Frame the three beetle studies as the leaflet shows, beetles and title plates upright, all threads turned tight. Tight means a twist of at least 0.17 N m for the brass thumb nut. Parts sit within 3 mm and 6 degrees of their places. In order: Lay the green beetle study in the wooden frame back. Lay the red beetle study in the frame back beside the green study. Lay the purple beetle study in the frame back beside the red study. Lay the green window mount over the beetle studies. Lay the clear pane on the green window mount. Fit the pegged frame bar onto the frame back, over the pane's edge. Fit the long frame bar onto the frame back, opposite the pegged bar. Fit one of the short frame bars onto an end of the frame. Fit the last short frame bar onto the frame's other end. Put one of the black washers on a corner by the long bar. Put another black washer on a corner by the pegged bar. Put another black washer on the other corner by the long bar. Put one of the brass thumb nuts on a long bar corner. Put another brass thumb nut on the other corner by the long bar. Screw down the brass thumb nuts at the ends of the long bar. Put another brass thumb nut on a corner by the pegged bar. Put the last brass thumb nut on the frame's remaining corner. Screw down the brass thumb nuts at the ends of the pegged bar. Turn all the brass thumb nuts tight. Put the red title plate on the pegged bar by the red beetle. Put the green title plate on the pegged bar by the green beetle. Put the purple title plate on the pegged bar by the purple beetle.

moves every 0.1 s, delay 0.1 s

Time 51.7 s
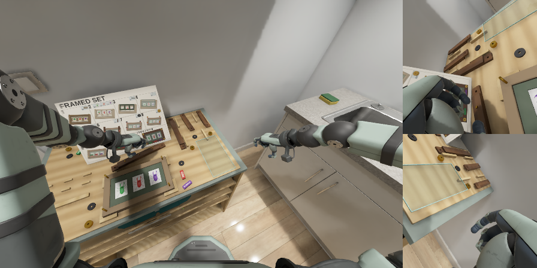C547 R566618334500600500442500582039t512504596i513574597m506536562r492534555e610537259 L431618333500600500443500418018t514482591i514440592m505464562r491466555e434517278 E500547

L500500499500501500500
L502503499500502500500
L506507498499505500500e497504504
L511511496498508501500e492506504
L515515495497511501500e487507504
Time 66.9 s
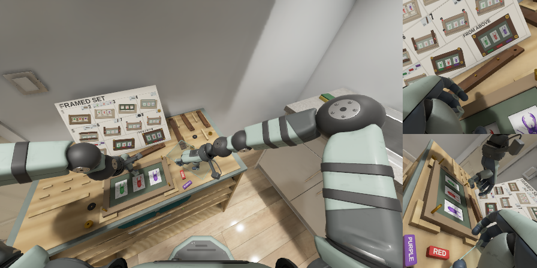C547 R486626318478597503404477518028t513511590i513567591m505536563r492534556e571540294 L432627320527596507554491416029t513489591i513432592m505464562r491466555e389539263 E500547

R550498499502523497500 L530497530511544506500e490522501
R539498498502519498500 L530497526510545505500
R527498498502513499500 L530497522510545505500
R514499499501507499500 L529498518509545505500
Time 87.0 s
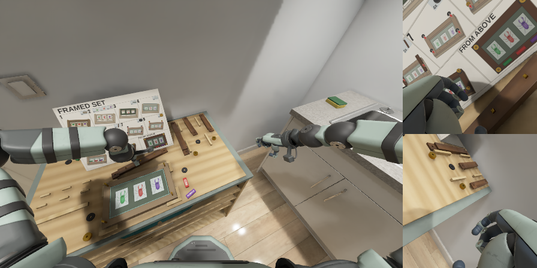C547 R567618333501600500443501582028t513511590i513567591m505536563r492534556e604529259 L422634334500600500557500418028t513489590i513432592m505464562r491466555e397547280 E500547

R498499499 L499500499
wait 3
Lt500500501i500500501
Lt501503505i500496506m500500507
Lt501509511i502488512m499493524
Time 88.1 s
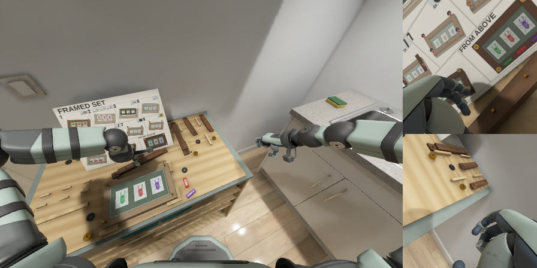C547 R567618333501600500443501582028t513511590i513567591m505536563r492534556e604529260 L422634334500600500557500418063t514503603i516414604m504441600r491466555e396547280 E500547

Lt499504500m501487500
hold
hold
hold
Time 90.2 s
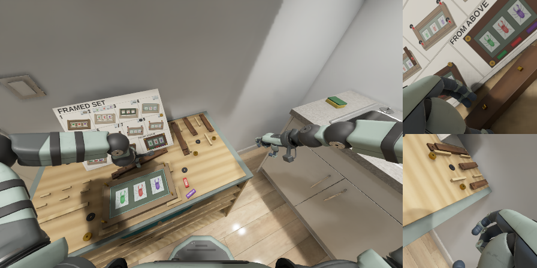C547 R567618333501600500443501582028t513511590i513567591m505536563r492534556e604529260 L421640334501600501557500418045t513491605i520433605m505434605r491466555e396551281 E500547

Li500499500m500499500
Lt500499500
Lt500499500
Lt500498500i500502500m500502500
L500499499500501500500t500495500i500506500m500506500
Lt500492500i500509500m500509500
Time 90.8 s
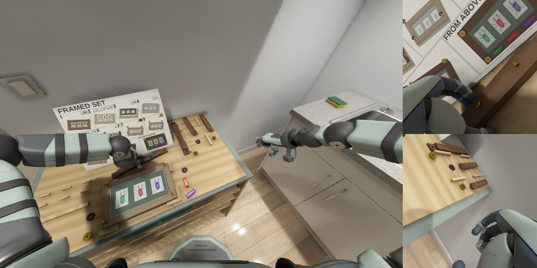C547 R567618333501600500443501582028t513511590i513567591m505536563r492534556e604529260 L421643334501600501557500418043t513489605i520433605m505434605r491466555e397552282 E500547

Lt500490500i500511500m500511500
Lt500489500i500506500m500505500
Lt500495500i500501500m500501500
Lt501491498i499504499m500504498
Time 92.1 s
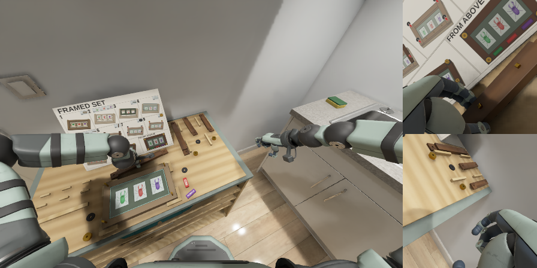C548 R567618333501600500443501582028t513511590i513567591m505536563r492534556e604529259 L422640332501600501556500417025t512480604i519444605m506443605r491466550e396551281 E500547

L508490485
L514485494500502500500r500499498
L521479504500506500500e516481504
L533472511500510500500e522475505
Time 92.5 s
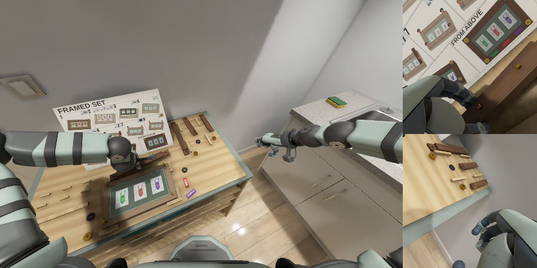C547 R567618333501600500443501582028t513511590i513567591m505536563r492534556e604529260 L427635328501600501554500416025t512480604i519444605m506443605r491465548e398547281 E500547

L542467512500514500500
L549469509500517500500
L553474504500519500500
R499499498 L556482497500521500500t505474491i499513496
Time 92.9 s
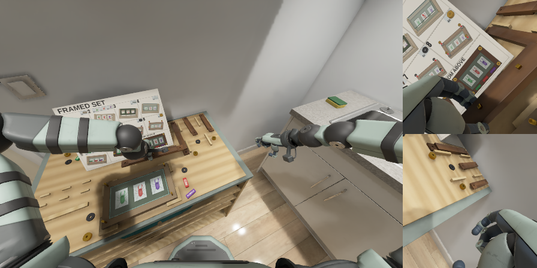C547 R567618333501600500443501582028t513511590i513567591m505536563r492534556e604529260 L445623333501600500535500406025t512480604i519444605m506443605r491464547e407537282 E500547

L559488492500523500500e526492510
L561495486500524500500e527497513
L563499483500525500500e529499513
L563500482500526500500
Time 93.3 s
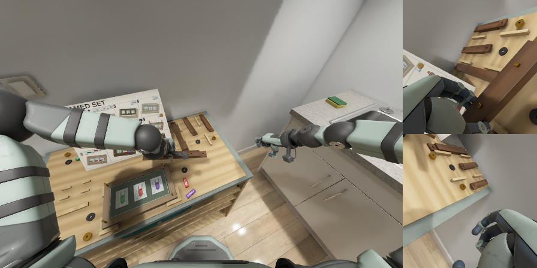C547 R567618333501600500443501582028t513511590i513567591m505536563r492534556e604529260 L470619329500600500502500400025t514481605i520444605m506444605r491464547e419532286 E500547

L563499482500526499500
L563499482500525499500
L563499482500525499500
L563499482500526500500e533508511
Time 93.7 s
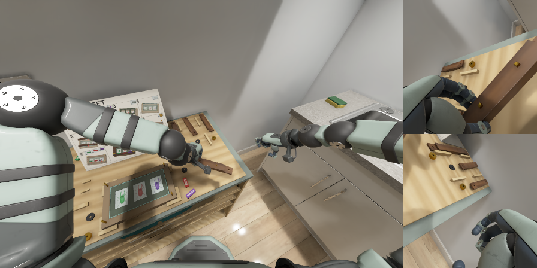C547 R567617333501600500443501582028t513511590i513567591m505536563r492534556e604529259 L497619322500600500465500406025t514481605i520444605m506444605r491464547e433532291 E500547

L562499483500525500500
L559500483499524500500
L555499484499523499500
L543499487500518499500
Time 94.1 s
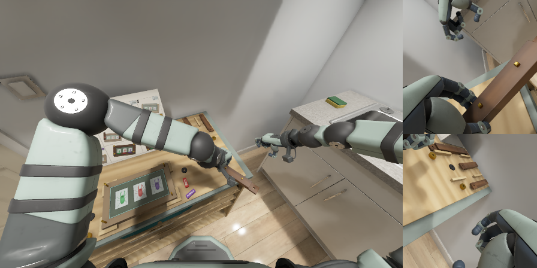C547 R567618333501600500443501582028t513511590i513567591m505536563r492534556e604529260 L520619316499600500437499422025t514481605i520444605m506444605r491464547e447535294 E500547

L530499490500512499500
L515499494500506499500
hold
hold
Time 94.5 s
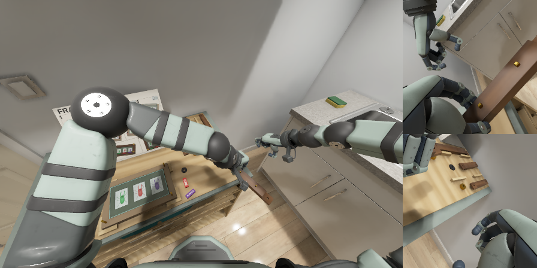C547 R566618333501600500443501582028t513511590i513567591m505536563r492534556e603529260 L534619312500600500423499436025t514481605i520444605m506444605r491464547e455537294 E500547

hold
L499499499500500500500
hold
L499499499 B500500502
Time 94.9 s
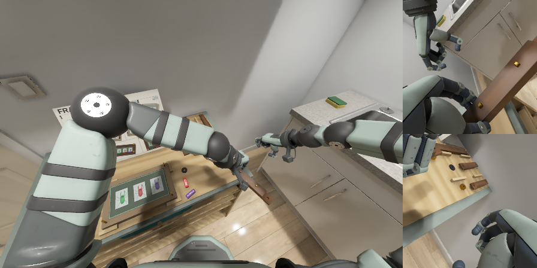C547 R567618333501600500443501582028t513511590i513567591m505536563r492534556e604529260 L534619312500600500423500436025t514481605i520444605m506444605r491464547e455537294 E500547

B500499507
B500498515
Lt502474491m498513495 B499497524
B499496532
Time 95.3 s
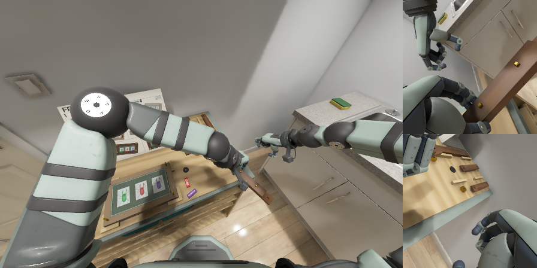C547 R567618333501600500443501582028t513511590i513567591m505536563r492534556e603529260 L534619312500600500423500436025t514481605i520444605m506444605r491464547e455537295 E500547

B499495539
B499494546
B498493553
B498492559
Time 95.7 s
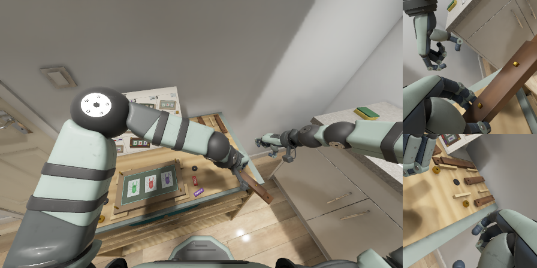C547 R567618333501600500443501582028t513511590i513567591m505536563r492534556e604529258 L534619312500600500423500436025t514481605i520444605m505444605r491464547e457537295 E500547

B498491565
B498490570
B498490575
B499490578
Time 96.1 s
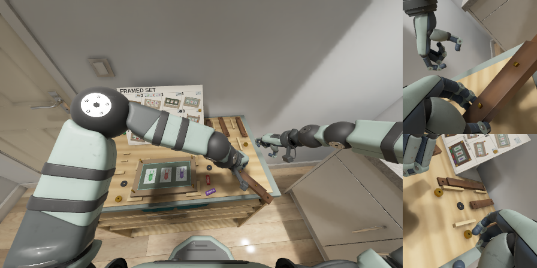C547 R567618333501600500443501582028t513511590i513567591m505536563r492534556e604529257 L534619312500600500423500436025t514481605i520444605m505444605r491464547e457537296 E500547

B499489581
Lt501474491m500512495 B498489584
B498489586
B498489586
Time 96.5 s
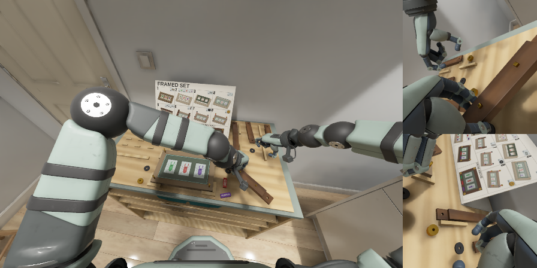C548 R566618333501600500443501582028t513511590i513567591m505536563r492534556e604529256 L534619312500600500423500436025t513481604i520444605m505444605r491464547e457537296 E500547

B498488585
B498488584
B498489583
B498490581
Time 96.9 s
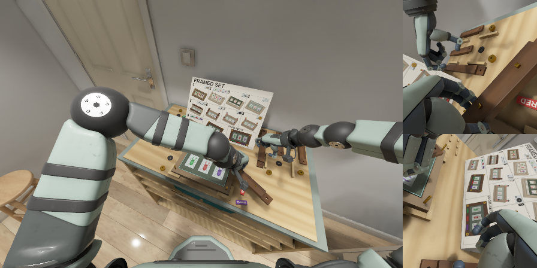C547 R567618333501600500443501582028t513511590i513567591m505536563r492534556e604529257 L534619312500600500423500436025t512480604i520444605m505444605r491464547e457537296 E500547

B498490577
B498490573
B498491569
B498491564
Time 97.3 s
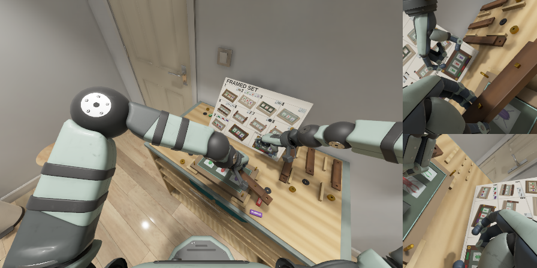C548 R567618333501600500443501582028t513511590i513567591m505536563r492534556e604529257 L534619312500600500423500436025t512480604i520444605m505444605r491464547e457537296 E500547

B499492557
B499493550
B499494544
B499495537
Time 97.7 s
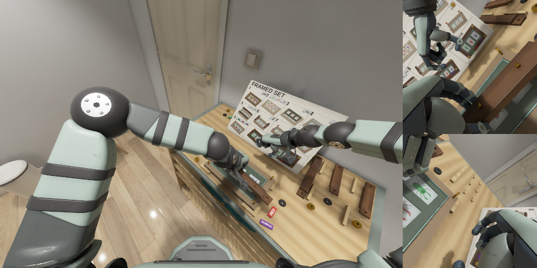C548 R567618333501600500443501582028t513511590i513567591m505536563r492534556e604529258 L534619312500600500423500436025t512480604i520444605m505444605r491464547e456537295 E500547

B499497529
B499498521
B499498513
hold
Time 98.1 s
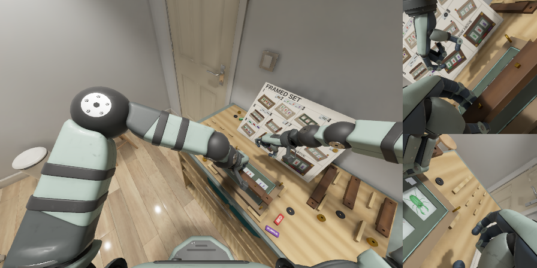C547 R567618333501600500443501582028t513511590i513567591m505536563r492534556e604529259 L534619312500600500423500436025t512480604i520444605m505444605r491464547e456537295 E500547

hold
hold
hold
hold
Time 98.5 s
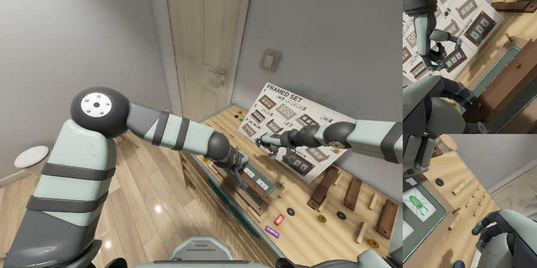C547 R567618333501600500443501582028t513511590i513567591m505536563r492534556e603529260 L534619312500600500423500436025t512480604i520444605m505444605r491464547e455537294 E500547

Rt500500501i500501502
Rt501496507i501506509m500501511
Rt500489512i502516512m499514531
Rt500483512i504519510m500534540
Rt497483507i504514505m500547531
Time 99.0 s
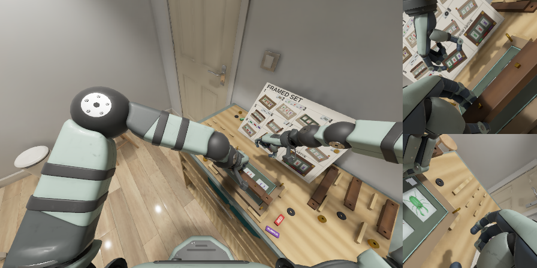C547 R567618333501600500443501582036t514507597i513575600m505537574r492534556e603529260 L534619312500600500423500436025t512480604i520444605m505444605r491464547e455537294 E500547

Rt501488502i505505502m501538515
Rt500495499i504499501m501521502
Rt500498499i503500500m501512499
hold
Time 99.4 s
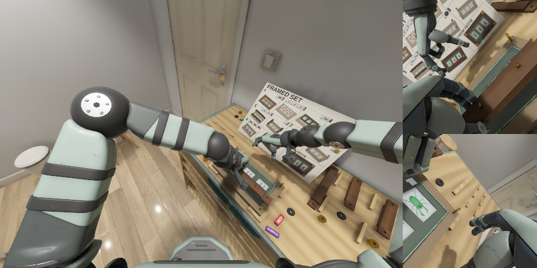C547 R567618333501600500443501582081t513491604i518589604m505581606r492534556e604529260 L534619312500600500423500436025t512480604i520444605m505444605r491464547e455537294 E500547

Rm500505500
Ri500501500
hold
hold
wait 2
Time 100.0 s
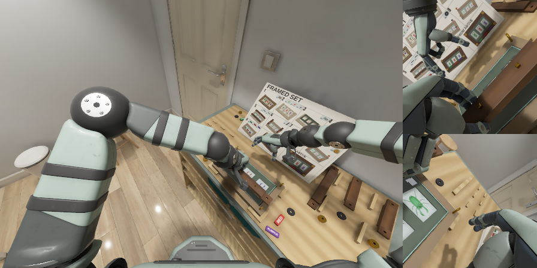C547 R567618333501600500443501582081t512490603i520589604m505590605r492534556e603529260 L534619312500600500423500436025t512480604i520444605m505444605r491464547e455537294 E500547

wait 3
R506499488t500509502i500497501m500497500 L501508497500501500500
R513499477501499501500t500512502i500494501m500493500 L504516495500502500500
R515499474t500514501i500491501m500490500 L504515495
R513499476501499501500t500513500i500490500m500489500 L503509496
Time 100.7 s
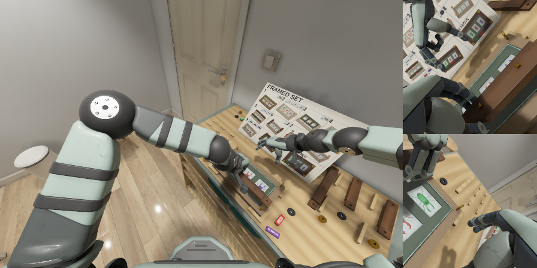C548 R570618327500600501442499582075t512498605i520585606m505585605r492534556e607530254 L536623311500600500422499437025t512480604i520444605m505444605r491464547e457538295 E500547

R510499478501499501500t500511500i500490500m500489500e502495482 L500507498501501499500
R510500479i500489500m500489500e477472496 L499506498
R512499478501500500500t500508500i500489500m500489500e464463504 L499505498500501500500t503474491m499513495
R519499468502499501500i500501500m501500500e463466504 L499503498
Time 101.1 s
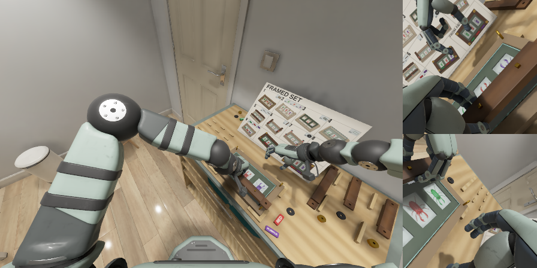C547 R575618319499600502441498581049t512510605i520572606m505572605r492534556e605526247 L536627311500600500422500438025t512480604i520444605m505444605r491464547e458541297 E500547

R526499456502499502500t500501500i500500499m501500500e470476500
R532498448503499502500t500501500i500498500m500498500e479484498
R533498446503499503500m500495500e491492496
R533499446503499503500i500495500m500495500e498499501
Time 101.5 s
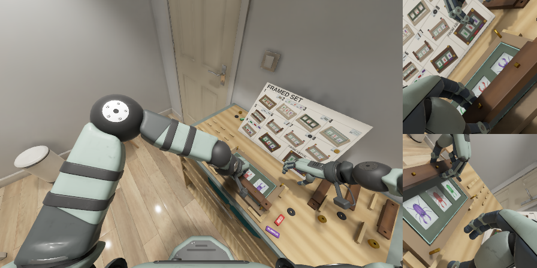C547 R587618301496600506440493580043t512513605i520569605m506569605r492534556e593514247 L537627311500600500421500438025t513481604i520444605m505444605r491464547e459541297 E500547

R533501447502499502500i500499500m500499500e503505509
R534500454502499502500t501506499i500498499m500498499r500500499e510511514
R536500463502499502500t500501500i500498500m500498500r499500500e518517513 L499499500
R539500477t500503500r500500499e522521511
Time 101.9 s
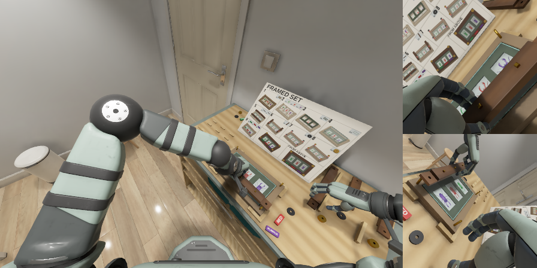C547 R599618283493599509439489579039t512515604i520566605m506566605r492534556e593515249 L536627311500600500421500438025t513481604i520444605m505444605r491464547e459541297 E500547

R541500491501499501500t500498500r500500501e523523508
R544500508r501500500e524523500
R545500522t500498500
R545500532
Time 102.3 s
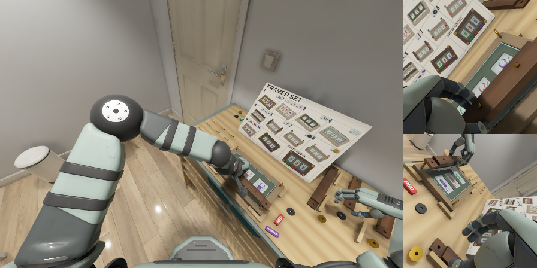C547 R619618280491599510438486577036t513515604i520564605m506564605r492534556e603524252 L536627311500600500421500438025t513481604i520444605m505444605r491464547e459542297 E500547

R543502536
R536508536r499500500
R526515535501501499500e520536508
R512522533
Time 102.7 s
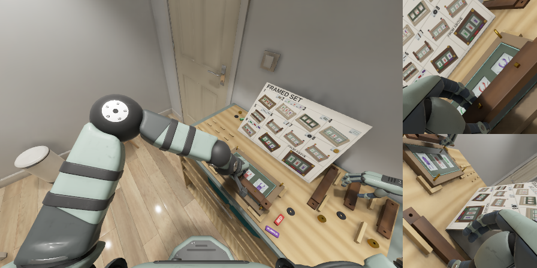C547 R636620295491599510438486578037t512515604i520564605m506564605r492534555e613536248 L536627311500600500421500438025t513481604i520444605m505444605r491464547e458541297 E500547

R501527530
R494525523
R492520514
R493511507
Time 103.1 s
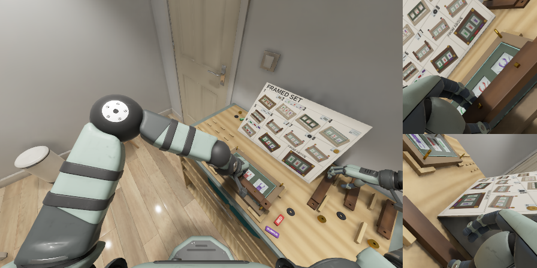C548 R637631306491599510439486578037t512515604i520564605m506564605r491534555e617547253 L536628311500600500421500438025t513481604i520444605m505444605r491464547e458542296 E500547

hold
hold
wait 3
L498500499
R498498499
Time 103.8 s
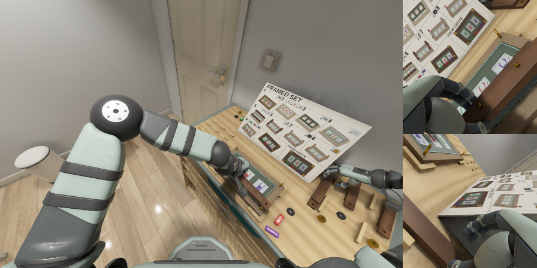C547 R636633308491599511439486578037t512515604i520564605m506564605r491534555e617549255 L536628311500600500421500438025t513481604i520444605m505444605r491464547e458542297 E500547

hold
hold
hold
L494500496499501498500
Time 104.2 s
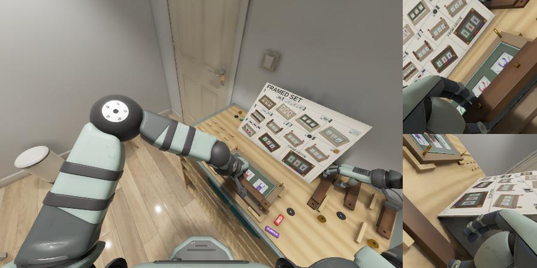C547 R635633308491599511439486578037t512515604i520564605m506564605r491534555e617549255 L536628311500600500421500438025t513481604i520444605m505444605r491464547e458542297 E500547

L489501494499501497500
L490501495
L495500497500500499500
L499501498
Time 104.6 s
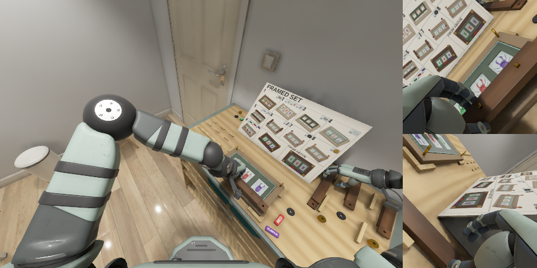C547 R635633308492599511439486578037t512515604i520564605m506564605r491534555e617549255 L533628309502600499421501439025t513481604i520444605m505444605r491464547e455542298 E500547

L500503499
L500504499
L499505499
hold
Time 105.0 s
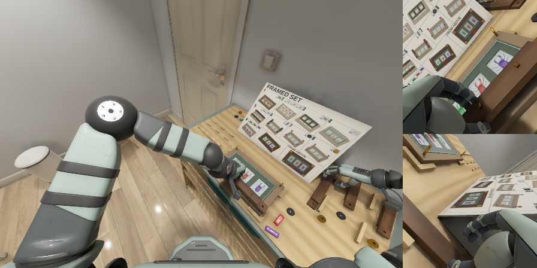C547 R635633308491599511439486578037t512515604i520564605m506564605r491534555e617549255 L533630309502600499421501439025t513481604i520444605m505444605r491464547e455543298 E500547

L499501499
hold
hold
L499501499
L499504499
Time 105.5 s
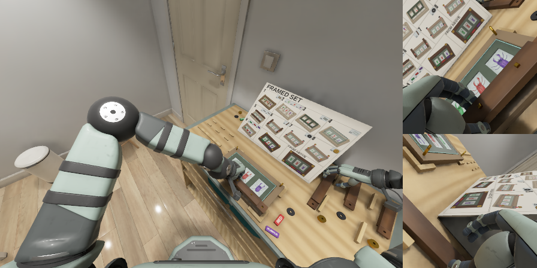C547 R635633308491599511439486578037t512515604i520564605m506564605r491534555e617549255 L533631309502600499421501439025t513481604i520444605m505444605r491464547e455544298 E500547

R499499499 L499506499
L499505499
hold
L499500499
